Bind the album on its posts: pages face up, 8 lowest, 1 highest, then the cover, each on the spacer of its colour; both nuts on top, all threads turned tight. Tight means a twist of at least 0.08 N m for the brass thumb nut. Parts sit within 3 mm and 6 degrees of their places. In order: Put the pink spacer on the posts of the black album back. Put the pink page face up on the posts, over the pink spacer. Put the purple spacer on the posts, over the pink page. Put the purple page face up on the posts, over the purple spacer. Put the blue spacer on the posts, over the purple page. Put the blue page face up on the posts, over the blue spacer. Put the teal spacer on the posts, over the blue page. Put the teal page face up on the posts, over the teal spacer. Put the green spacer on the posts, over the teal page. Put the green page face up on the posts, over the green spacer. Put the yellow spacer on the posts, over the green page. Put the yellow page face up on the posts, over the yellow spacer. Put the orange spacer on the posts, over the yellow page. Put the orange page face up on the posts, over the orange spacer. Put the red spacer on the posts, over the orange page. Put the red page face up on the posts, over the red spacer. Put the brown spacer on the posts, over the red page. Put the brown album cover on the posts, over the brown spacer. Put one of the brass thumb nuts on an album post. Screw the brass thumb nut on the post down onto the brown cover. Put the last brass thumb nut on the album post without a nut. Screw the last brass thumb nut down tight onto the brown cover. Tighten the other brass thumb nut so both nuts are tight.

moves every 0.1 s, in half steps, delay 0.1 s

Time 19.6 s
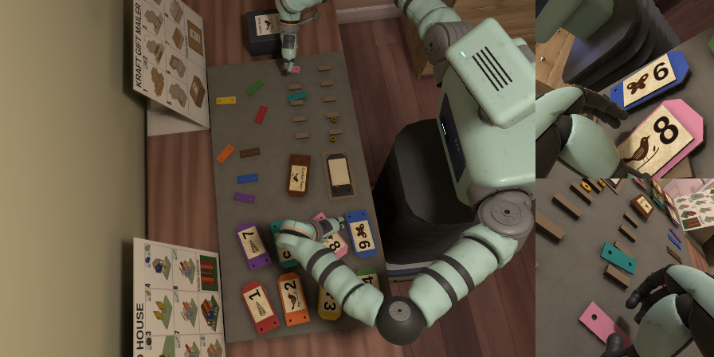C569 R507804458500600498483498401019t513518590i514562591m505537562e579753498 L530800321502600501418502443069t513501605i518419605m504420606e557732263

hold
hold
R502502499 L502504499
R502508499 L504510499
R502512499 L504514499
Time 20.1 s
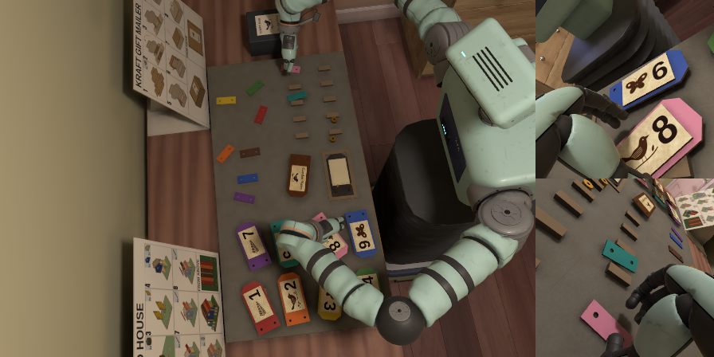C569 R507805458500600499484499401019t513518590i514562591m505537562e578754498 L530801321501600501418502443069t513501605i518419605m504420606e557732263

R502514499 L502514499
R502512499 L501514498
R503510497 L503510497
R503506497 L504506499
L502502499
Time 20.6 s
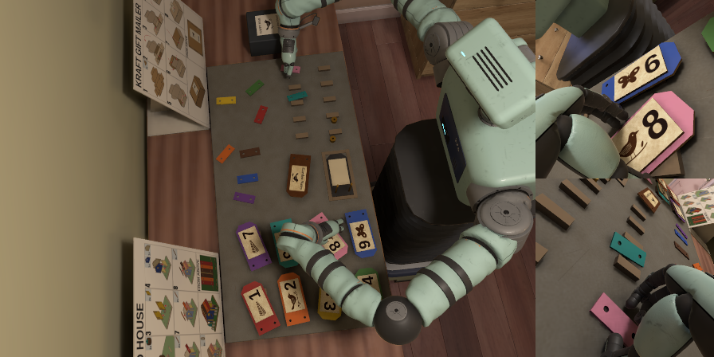C569 R507810458500600499484499401019t513518590i514562591m505537562e578756497 L530805321502600501418502443069t513501605i518419605m504420606e557734263

R502498499 L502500499
hold
hold
Rt501502500i500498500 L502496499502500499500t500498500i500502500m500502500
Rt501505500i501495500 Lt500496500i500504500m500505500
L501498498t500496500i500504500
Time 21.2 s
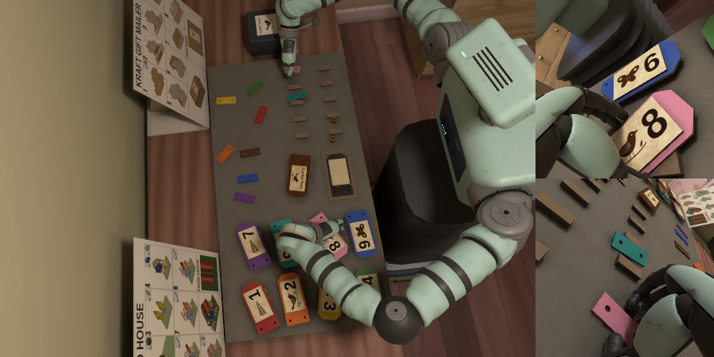C569 R507810458500600499484499401018t514518590i514561591m505537562e578757497 L530805321502600501418502443067t513500605i518421605m504421605e557735263

Ri500496500 Lt500496500i500504500m500505500
Ri500496500 Lt499496500i500504500m500505500
Ri500496500 Lt499496500i500504500m500505500
Rt500502500i500496500 Lt500501500i500505500m500500499
Rt500499500i500499500 Lt500501500i500499500m500500499
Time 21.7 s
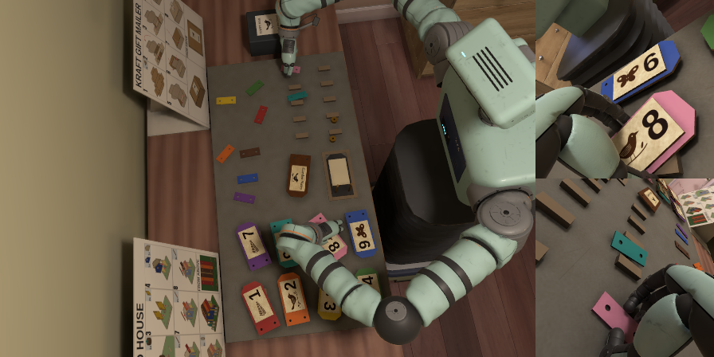C569 R507810458500600499484499401011t514522590i514555591m505537562e578757497 L530806321502600501418502443057t513497605i518426605m504427606e557735263

Rt500502499i500498499m500500499 Lt500495500i500501500m500502500
Ri500497499m500500497 Lt500490500i500503500m500503500
Rt501504499i501496499 Lt500491500i500505500
Rm500500497 Li500505500m500504500
Rm500500497 Li500505500
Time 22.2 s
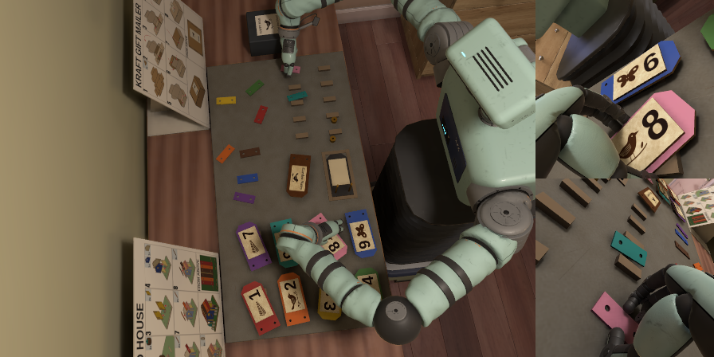C569 R507810458500600499484499401011t514522590i515555591m505537559e578757497 L530806321502600501418502443056t512496605i518427605m504427605e557735263

hold
Rm500500497 Lt501492500
R502492499
R502484499
R503474497
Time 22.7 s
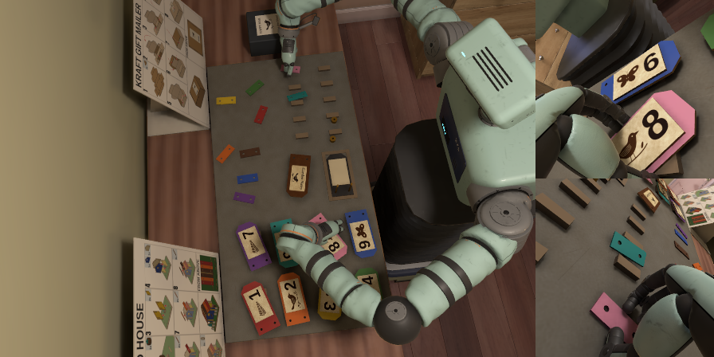C569 R507809458500600499484499401011t515523591i515555592m505537555e578756497 L530806321502600501418502443056t513496605i518427605m504427605e557735263

R504466493t500505498i501495498m500501499
R507470483500498500500
R513476469
R521478445500496500500
R527476425500494500500
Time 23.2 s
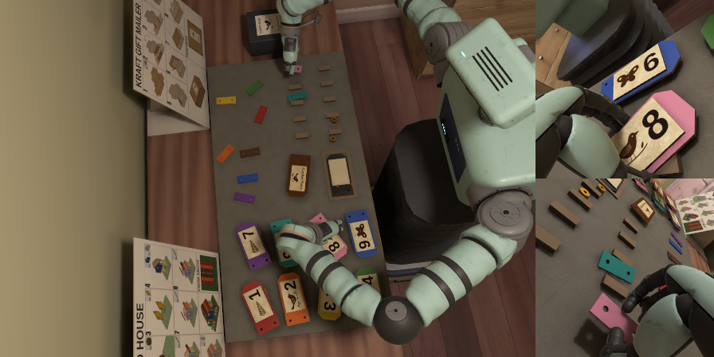C569 R508803453500600499485499401011t515523591i515555592m505538554e579753498 L530806321502600501418502443056t513496605i518427605m504427605e557735263

R534474408500492500500
R539474394498492501500
R541474387498492499500
R540474385498492499500
R540474385498492501500
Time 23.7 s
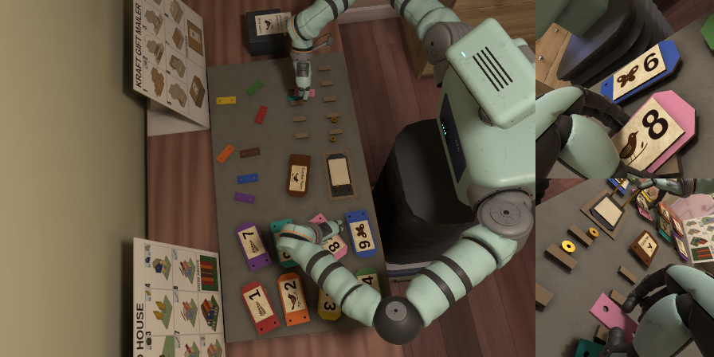C569 R518796425500600499492499400011t515523591i515555592m505538554e574752496 L530806321502600501418502443056t513496605i518427605m504427605e557735263

R542476385498490501500
R542478385498490501500
R540482385499492498500
R539488383499492498500
R541492383498490501500
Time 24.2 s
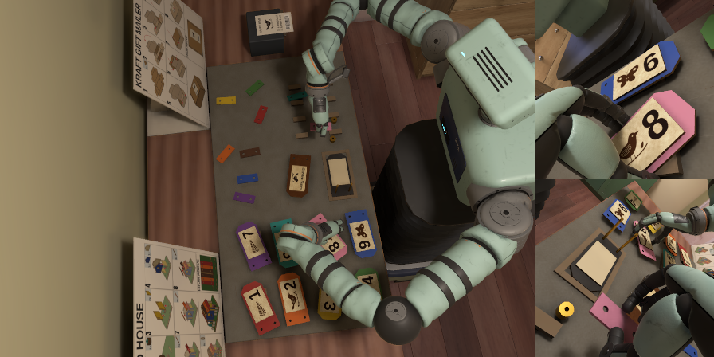C569 R528792394501600499500499400011t515523591i515555592m505538554e558758485 L530806321502600501418502443056t513496605i518427605m504427605e557735263

R542494385498490501500
R541496387498492501500e441528403
R537496395498492501500e451526402
R534496406498494501500
R528498427498496501500
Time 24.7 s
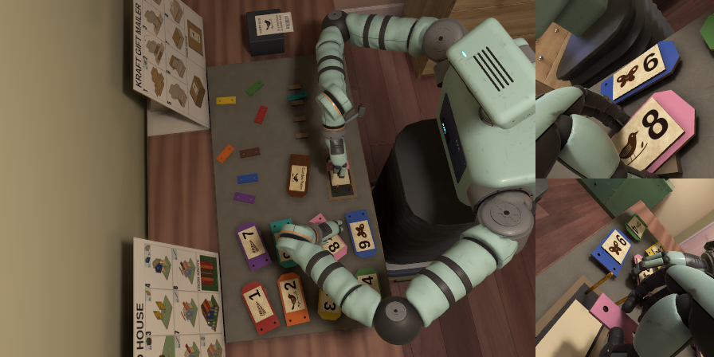C569 R538791364501600499508499400011t515523591i515555592m505538554e541764461 L530806321502600502418502443056t513496605i518427605m504427605e557735263

R518498449498496501500
R512496471
R507496488
R503498497
hold
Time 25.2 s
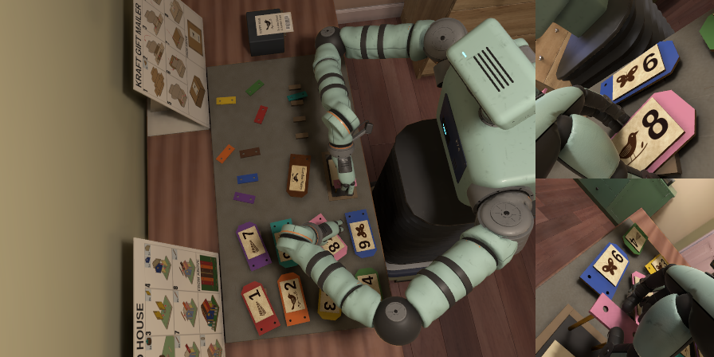C569 R542791354501600498510498401011t515523591i515555592m505538554e536765449 L530806321502600502418502443056t513496605i518427605m504427605e557735263

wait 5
Lt499492500m500504499
hold
hold
R502500501501500496500
R501504502501502491500
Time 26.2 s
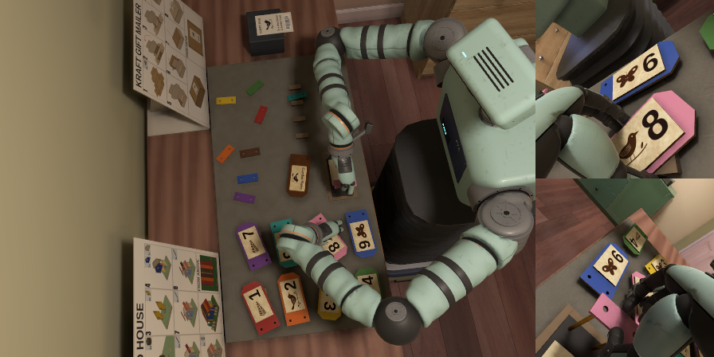C569 R542791354500600498510498401011t515523591i515555592m505538554e536765449 L530806321502600502418502443056t512496604i518427605m504427605e557735263

R501504502
R502504501499502498500
R502504501
R502502501
R502502499
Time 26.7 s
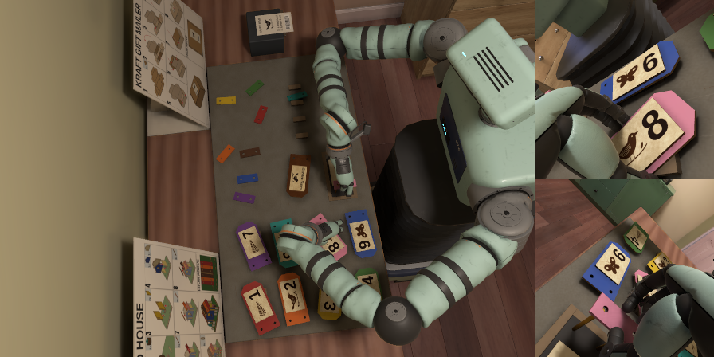C569 R542793354505600499509498400011t515523591i515555592m505538554e536766449 L530806321502600502418502443056t512496604i518427605m504427605e557735263

R502504499
hold
hold
hold
R502510501501500502500
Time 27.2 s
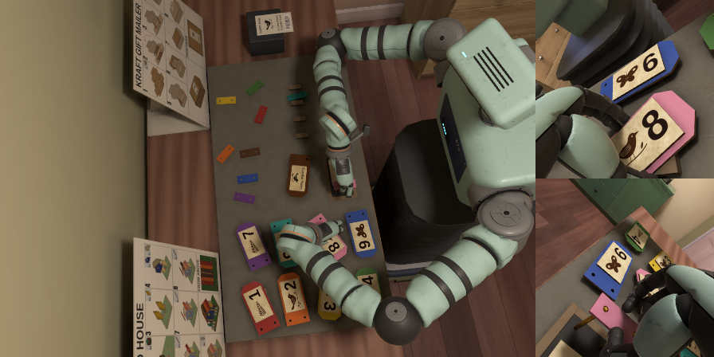C569 R542794354505600499509498400011t515523591i515555592m505538554e537767449 L530806321502600502418502443056t512496604i518427605m504427605e557735263

R502526501499500504500 Lt501492500
R502534501499500504500
R502538501499500504500
R502536501499500504500
R502532501499500504500
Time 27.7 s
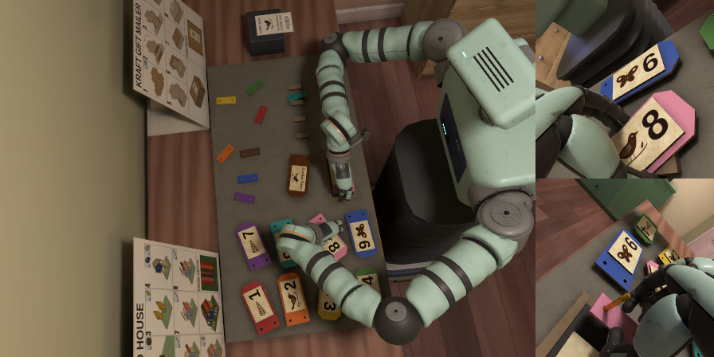C569 R542803354502600498509498400011t515523591i515555592m505538554e539772449 L530806321502600502418502443056t513496604i518427605m504427605e557735263

R502522501e513524500
R502514501
R502508501
hold
hold
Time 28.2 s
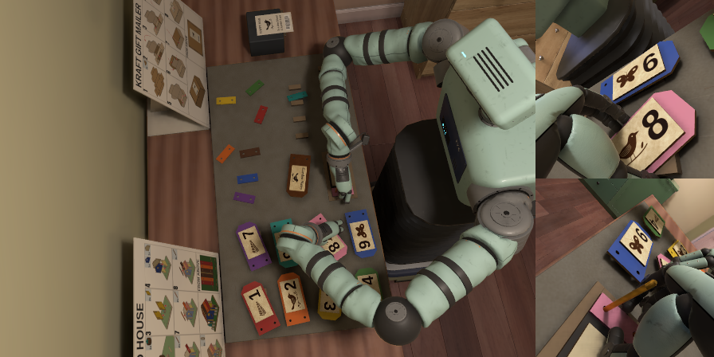C569 R542808354500600498509498400011t515523591i515555592m505538554e542777450 L530806321502600502418502443056t513496604i518427605m504427605e557735263

hold
Rt501502499i500497499
Rt499500500i500499500 L502498499
Rt500499500i500501500
R502496501t499498500i500502500
R502490501t500497500i500503500
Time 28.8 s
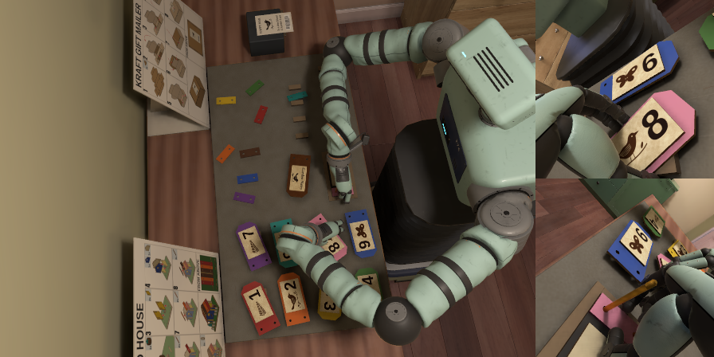C569 R542808355500600498509498400012t515522591i515555592m505538554e542777450 L530806321502600502418502443056t513496604i518427605m504427605e557735263

R502480501t499495500i499506500m500499504
R502460499m500500505
R502440499m500500505
R502432501m500500504
R501436502m500499503 L502496499
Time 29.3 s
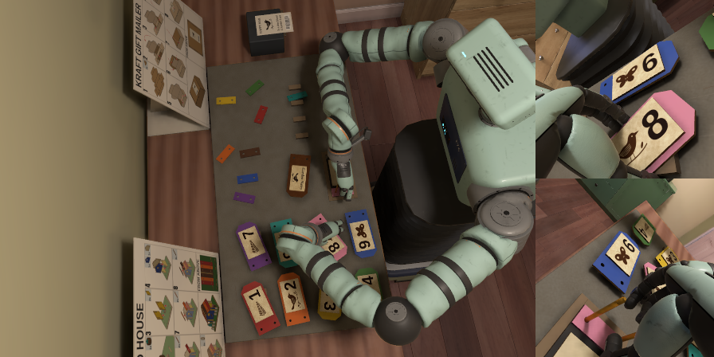C569 R542798355500600498509498400020t514517591i514561592m505537560e539772449 L530806321502600502418502443056t513496604i518427605m504427605e557735263

R496454499 L502490501
R487474500500502500500 L502484501
R470488499500504500500 L502474501
R451496498500506500500e500502494 L503464503500504500500
R430498498500510500500e500504492 L504462505500512500500
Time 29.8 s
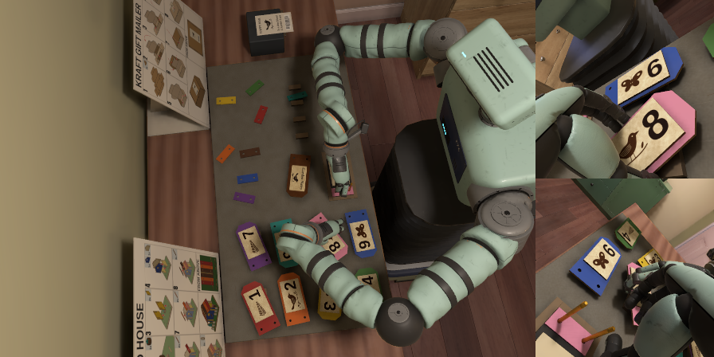C569 R537790354500600498507498400019t514517591i514561592m505536562e535764449 L530802321502600502418502443056t513496604i518427605m504427605e557733263

R413498497500512500500 L503466510500520500500
R400498495500514500500 L505466517500532500500
R394498495501514502500 L507464523500546500500
R394504497501514502500 L508466527500558500500
R394512497499516502500 L509470531500566500500
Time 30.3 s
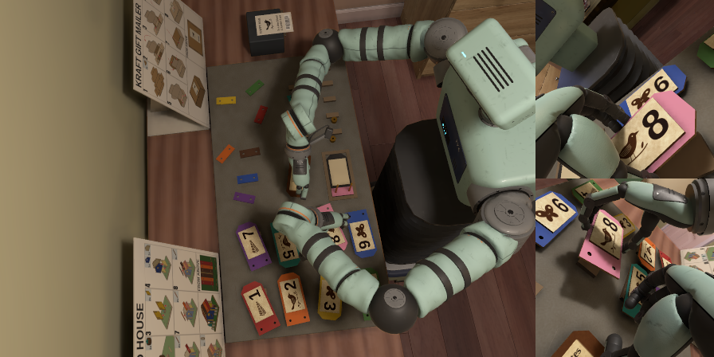C569 R510790353501600499495499400019t514517591i514561592m505536562e534762444 L531793324502600501404502471056t513496604i518427605m504427605e554727268

R394522495499516502500 L511476534500570500500
R396532494501514502500 L509482535498570501500
R403538496501514504500 L508488533498570501500
R413540495501514504500 L510494532500572500500
R434534495499510504500 L512496534500572500500
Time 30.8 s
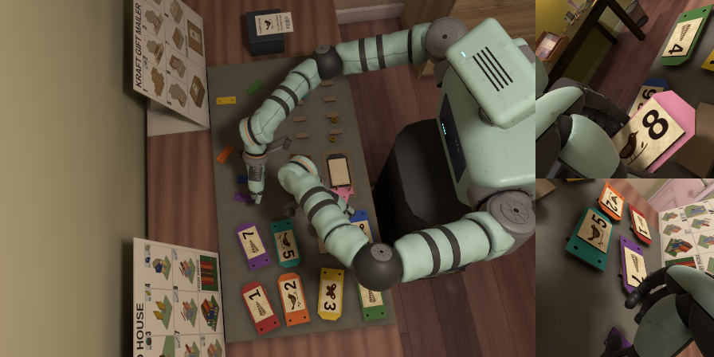C569 R482799352501600499482499402020t514517591i514561592m505536562e532762431 L533788333502600499407502537056t513496604i518427605m504427605e547719287

R455524497499506504500 L512496534500570500500
R475514499501504504500 L510496532500570500500
R490504501501504502500 L510498532500572500500
L510498532500572500500
R502498499 L510496532501570502500
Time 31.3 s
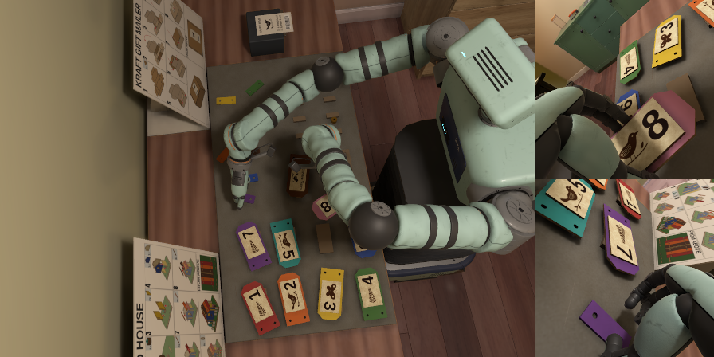C569 R472804351500600498477499403020t514517591i514561592m505536562e532762421 L535788343502600498452503588056t513496604i518427605m504427605e545711304

L510496532501570502500
L510498532500570500500
L510498532500570500500
L509496531502572499500
L509496531502572499500
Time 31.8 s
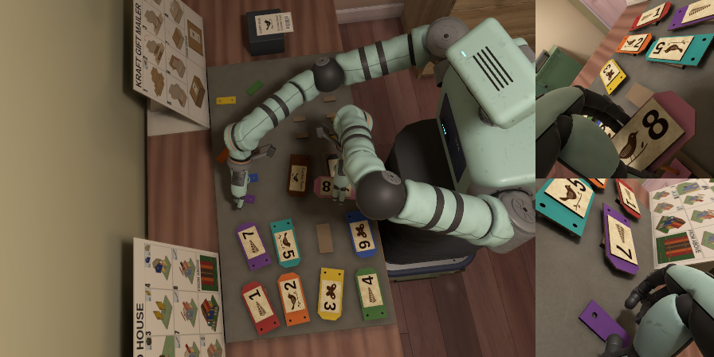C569 R472805351500600498477498403020t514517591i514561592m505536562e532762421 L537788352500600497518503598056t513496604i518427605m504427605e548704317

L509496531500570500500
L510498532501570502500
L510498532502570501500
L509496531502570499500
L509496529500568500500
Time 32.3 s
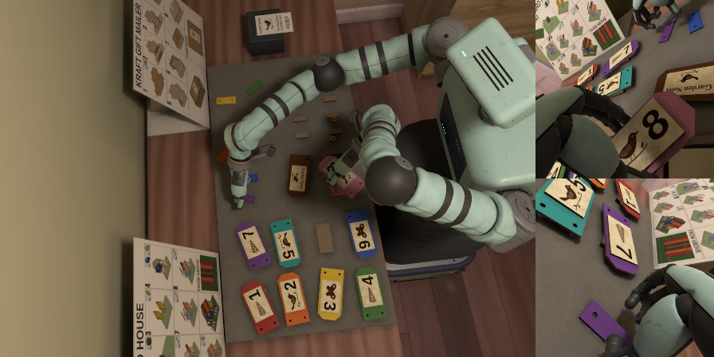C569 R472805351500600498477498403020t514517591i514561592m505536562e532762421 L539788361498600499576502565056t513496604i518427605m504427605e551697322

L509496529500564500500
L510496524500558500500
L508496519502544499500
L504498513502530499500
L502498508500518500500
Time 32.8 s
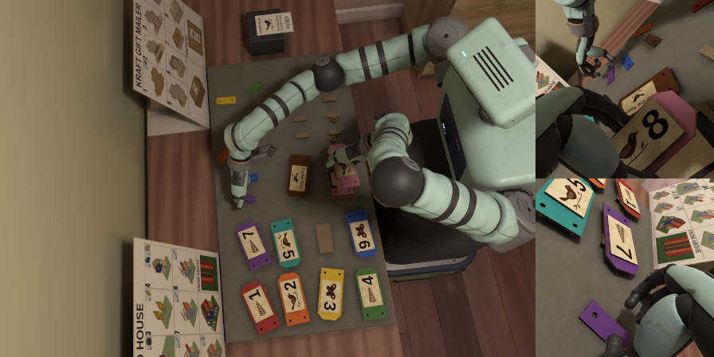C569 R472805351500600498477498403020t514517591i514561592m505536562e532762421 L541788367498600499598502517056t513496604i518427605m504427605e553694320

L503498503500508500500
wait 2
L502496499
hold
R504496501
hold
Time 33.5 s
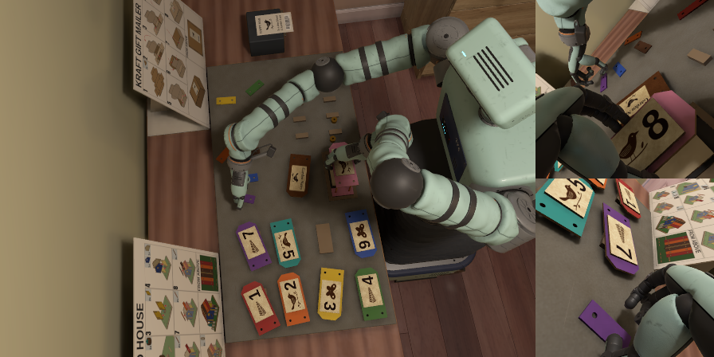C569 R472805351500600498477498403020t514517591i514561592m505536562e532762421 L541788368498600499599502511056t513496604i518427605m504427605e553694319

R504496499
L502498499500502500500
hold
hold
R502502501 L500504500502502501500
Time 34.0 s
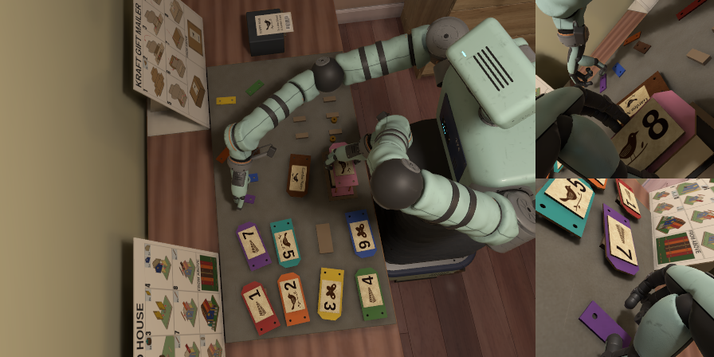C569 R473805351500600498477498403020t514517591i514561592m505536562e532762421 L541788368498600499599502510056t513496604i518427605m504427605e553694319

R502508501 L498510499
R504512501 L499510498502502499500
R504514499 L502506499
R504512499 L502502499
R504508501 L502502499
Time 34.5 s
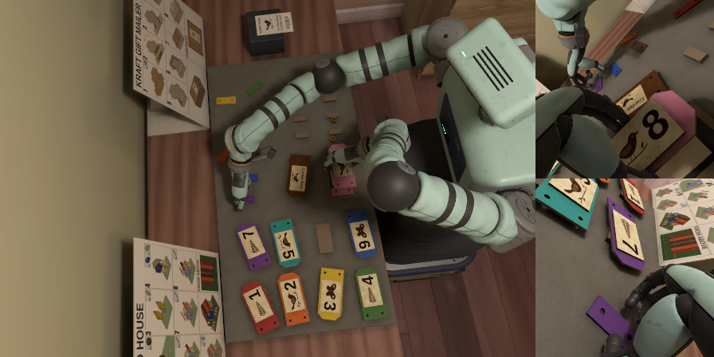C569 R472808351500600498477499403020t514517591i514561592m505536562e532763421 L540791368498600501600502509056t513496604i518427605m504427605e552696318

R502504501 L502502499
R502502499 L502502499
hold
Ri499500500
Ri499501500 L502498499
hold
Rt500503500i500497500 L502500499
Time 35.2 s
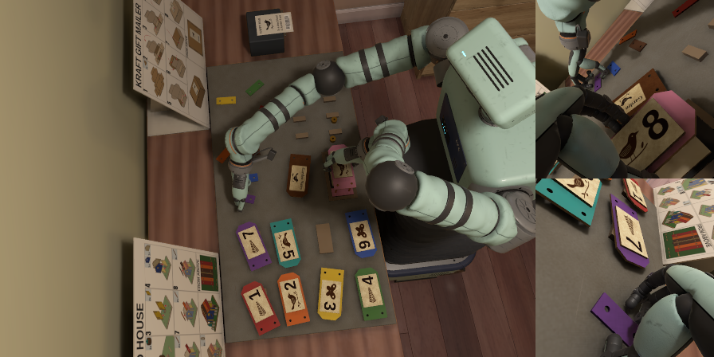C569 R472810351500600498477498403019t514517591i514561592m505536562e533764420 L540792368498600501600502509056t513496604i518427605m504427605e552697319

R504498501t501505500i501495500 L502510499
Ri501495500 L502522499
Ri501495500 L502532499
R502498501t500502500i500495500 L502536501
Rt500502500i500495500 L504534499t499492500
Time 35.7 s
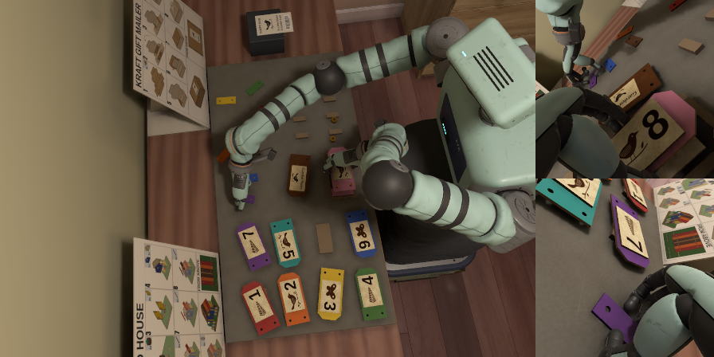C569 R473810351500600498477498403013t514521591i515557592m505536562e533764420 L540797368498600501600502509056t513496604i518427605m504427605e550700321

Rt500501500i500499500 L502528499
Rt500500499i501498499 L502520499
Rt500502498i501497498m500500498 L502514499
Rm500500497 L502506499
Rt500504499i500495499 L502502499
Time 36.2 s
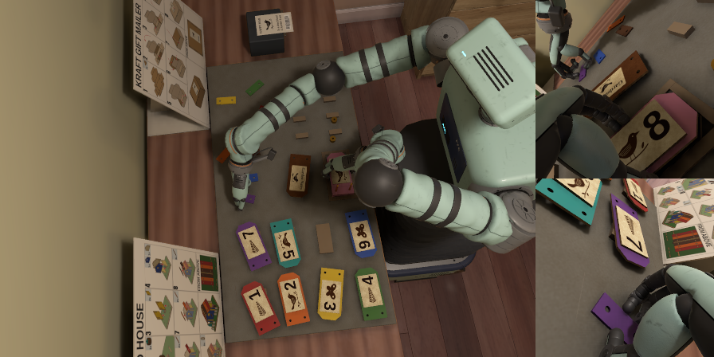C569 R472810351500600498477498403011t514522590i515554591m505536561e533764420 L540805368498600501600502509056t512496604i518427605m504427605e547706324

Rt500503499m500500497
hold
Ri501495498m500500497
hold
Lt500494500i500504500m500503500
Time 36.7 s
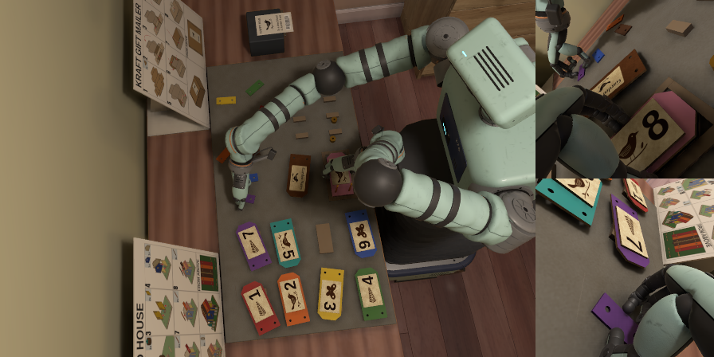C569 R473810351500600498477498403011t514522591i515554592m505536557e533764420 L540805368498600501600502509056t512496604i518427605m504427605e547707324

R504492499m500501498 Lt500498500i500501500m500501500
R504482499 Lt500501500i500499500m500499500
R504472501 Lt500501500i500498500m500499500
R506466500 Lt500502500i500498500m500498500
R513468500500498500500 L504490499t500502500i500497500m500497500
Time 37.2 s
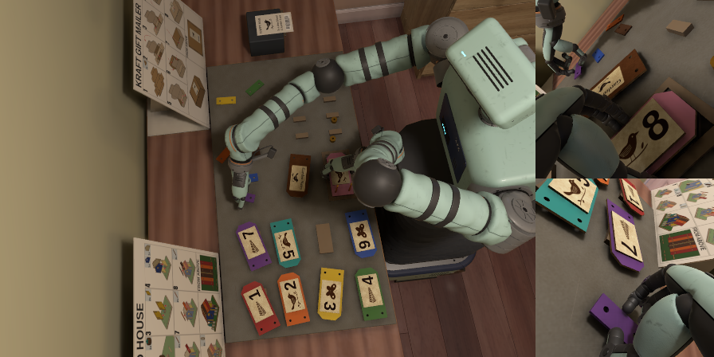C569 R473806351500600498477498403011t515522591i515554592m505537554e532763421 L540805368498600501600502509059t512498604i518426605m503426605e547707324

R521474500500496500500 L504482499t500505500i500494500m500494500
R534476502500496500500 L502460501t500504500
R547474502500494500500 L500440500m500496500
R559474503500492500500 L501430496
R566474503500490500500 L498432488
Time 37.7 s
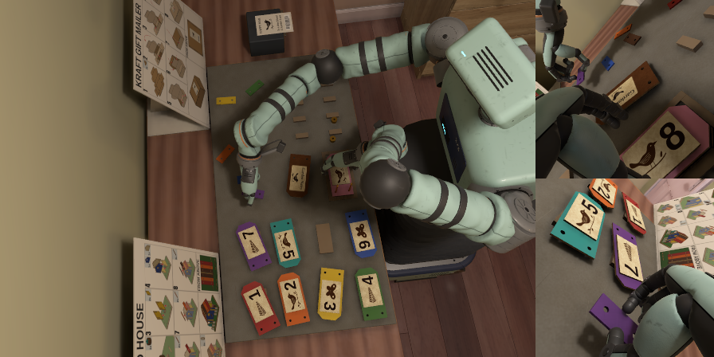C569 R481800351500600498481498402011t515522591i515554592m505537554e532763428 L540796368498600501600502509070t512503604i518420605m503420605e550701321

R568474504499490498500 L488450466500498500500
R570474504499490498500 L477472438500494500500
R570476502501490498500 L460488404498492501500
R570478502501490498500 L447496374498492501500
R570482502500490500500 L436498361500490500500
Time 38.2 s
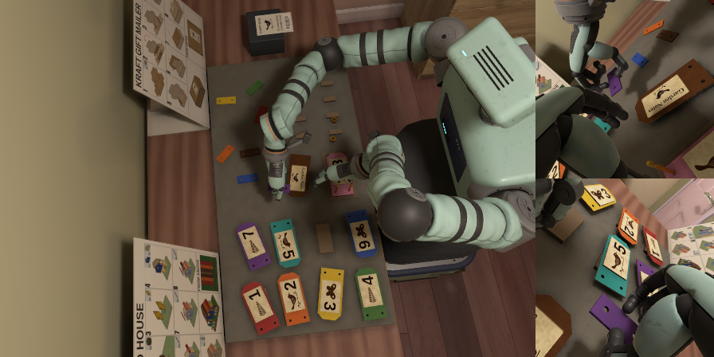C569 R499793353500600498490498401011t515522591i515554592m505537554e533764439 L533787351498600501599502513070t512503604i518420605m503419605e555692304

R570488502500490500500 L430498360498488501500
R570492504501490498500 L424498377498486501500
R571494505501490498500 L420500397498486501500
R569496506499490498500 L416508423497486503500
R568498504499490498500 L413514447497488503500
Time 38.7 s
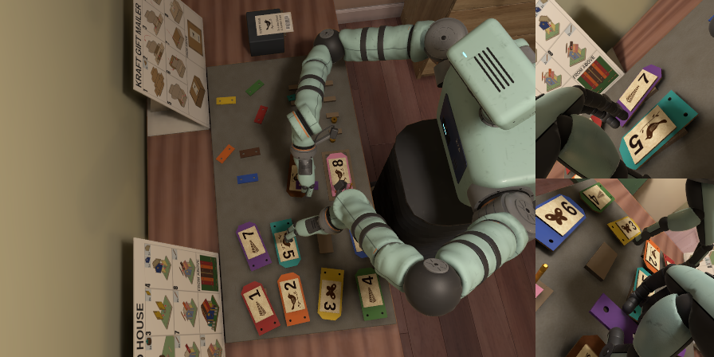C569 R518791353499600499499499400011t515522591i515554592m505537554e534764445 L512787318498600501597501524070t512503604i518420605m503419605e564695274

R568498504499490498500 L408524474498488501500
R568498504500490500500 L408530495498488501500
R564498505500490500500 L414534514499488502500
R558498505499492498500 L422532524499490502500
R545496503499494498500 L439526525501492502500
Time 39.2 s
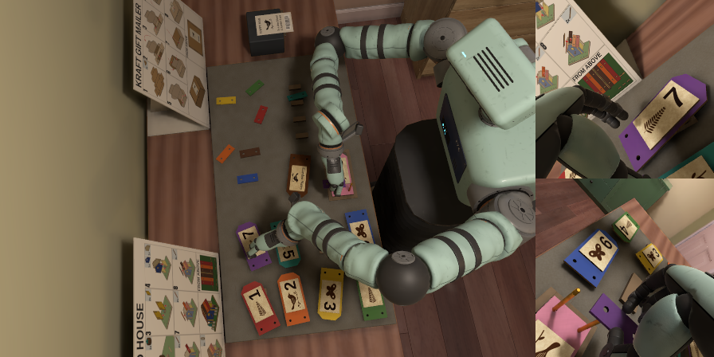C569 R536791354499600498508498400011t515522591i515554592m505537554e536765448 L488796313499600499594501535070t512503604i518420605m503419605e555705279

R532496501500494500500 L458520521501494504500
R519498500 L477510513
R510498499 L490504507
hold
hold
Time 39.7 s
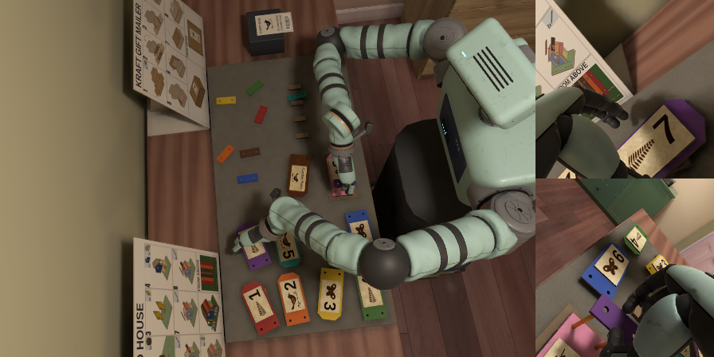C569 R542791354500600498511498401011t515522591i515554592m505537554e536765449 L479800317498600499592502538070t512503604i518420605m503419605e548712287

R502496501
hold
R502498499501500498500
R502500499502500493500 L502502501
R502502499501498491500 L502508499
R502504499500498494500 L500512500500498500500
R502504499 L501514502
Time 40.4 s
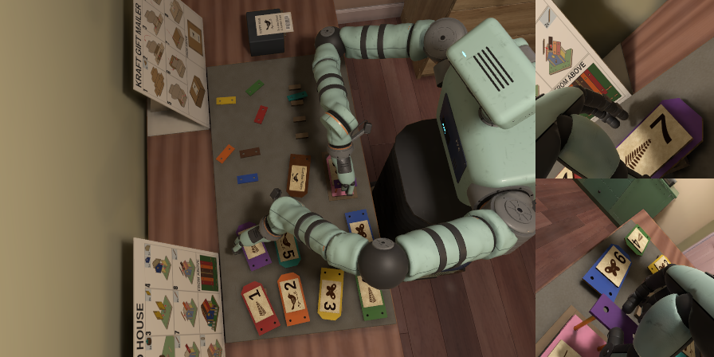C569 R542792354504600499512499401011t515522591i515554592m505537554e536765448 L479801317498600499592503538070t512503604i518420605m503419605e548713287

R502504499e506514498 L502512501
R502502499 L504510499
R502502501 L502506499
R502504501 L502502501
L502498501
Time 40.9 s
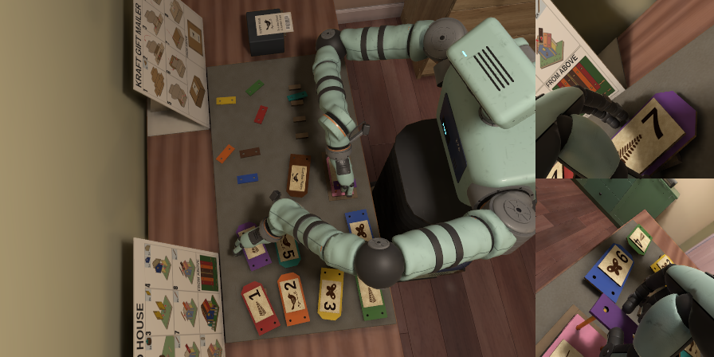C569 R542793354505600499512499401011t515522591i515554592m505537554e537767448 L479805317498600499592502539070t512503604i518420605m503419605e547716288

hold
hold
R502498499 Lt501494500i500505500m500505500
R502502499
R502510499 Lt500495500i500505500m500505500
R502520501499500504500 Lt500495500i500505500m500505500
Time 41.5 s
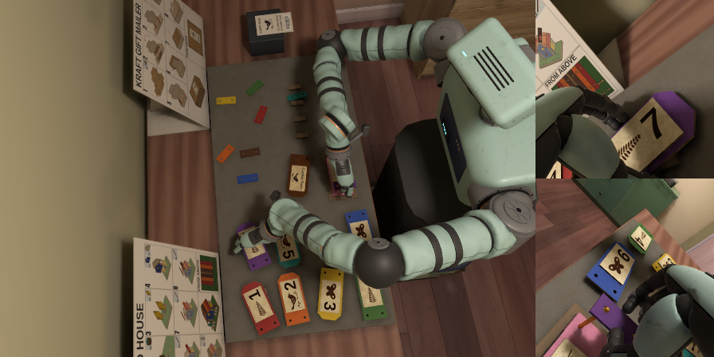C569 R542795354505600499512499401011t515522591i515554592m505537554e537768448 L479806317498600499592502539061t513498604i518424605m503423605e547716288

R502528501500500506500 Lt500495500i500505500m500505500
R502534501500500506500 Lt500499500i500501500m500505500
R502532499499500504500 Lt500496500i500502500m500501500
R504528499499500504500 Lt500491500i500504500m500501500
R502520501 Lt500490500
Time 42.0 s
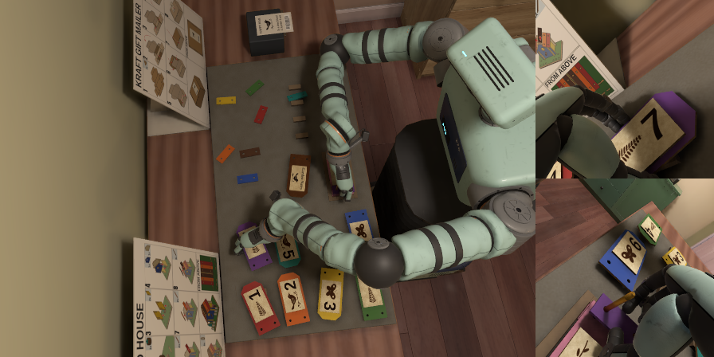C569 R542804354501600499512499401011t515522591i515554592m505537554e540773449 L479806317498600499592502539057t513497604i518427605m503427605e547716288

R502512501 Li500505500m500503500
R502506499 Li500506500
R502502499
hold
hold
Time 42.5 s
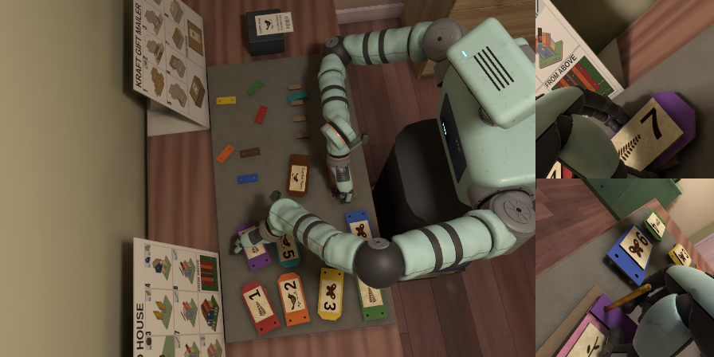C569 R542807354500600499512499401011t515522591i515554592m505537554e541776449 L479806317498600499592502539056t513495604i518427605m503426605e547716288

Ri501496498m500500499
Rt500501500i500499500m500500499
Rt500499500i500501500m500500501
R502496501t500498500m500500501
R502490501t500497500i500503500
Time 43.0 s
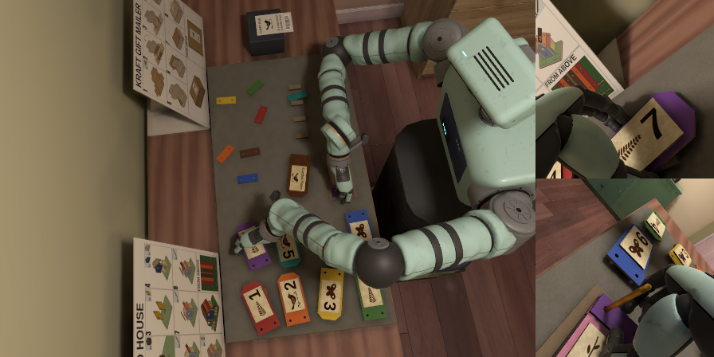C569 R542807354500600499512499401012t514522591i515555592m505537554e541776449 L479806317498600499592502539056t513495604i518427605m503426605e547716288

R502480499t499494501i499507500m500499503
R502460499t499496500m500500505
R502442499m500500505 L502496499
R502436499m500500505e479464494
R500440500
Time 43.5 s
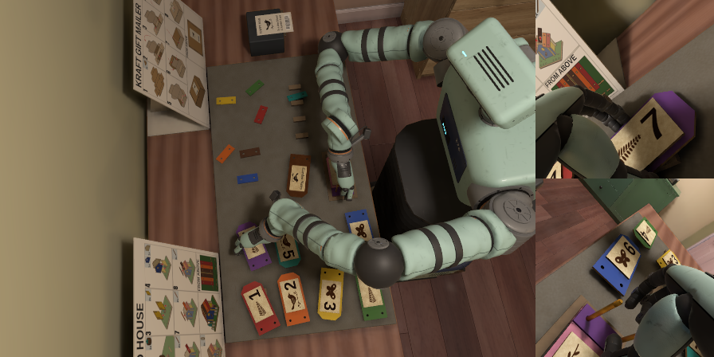C569 R542797354500600499512499401020t514517591i514562592m505537559e538770449 L479805317498600499592502539056t513495604i518427605m503426605e547716288

R492460502
R482480503
R461492508 L502492501
R436496511 L502484501
R412498514 L504472501
